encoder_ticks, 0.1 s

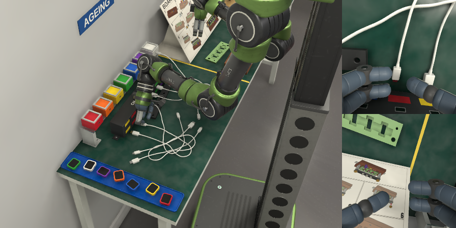R joints 21 -16 126 -32 -85 -123, 357 -386 157, 8 1 -100, -15 99 0, 22, tips 0 -20 130, 12 19 131, -12 19 130. L joints -32 10 76 -39 -107 -66, 460 71 29, 1 7 -100, 5 100 7, 18, tips 0 18 130, 12 -17 131, -12 -17 130. Torso joints 777. Base. Camera 36 1174 1292, 19 -67 -72, -96 -27 0
2291,1863,3485,1683,1083,652,22,0,-20,130,12,19,131,-12,19,130,1682,2162,2916,1599,831,1303,18,0,18,130,12,-17,131,-12,-17,130,777,0,0,2048

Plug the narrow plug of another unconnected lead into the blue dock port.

2291,1863,3485,1683,1083,652,22,0,-21,129,12,20,131,-12,19,130,1689,2178,2881,1609,840,1283,18,0,18,130,12,-17,130,-12,-17,130,777,0,0,2048
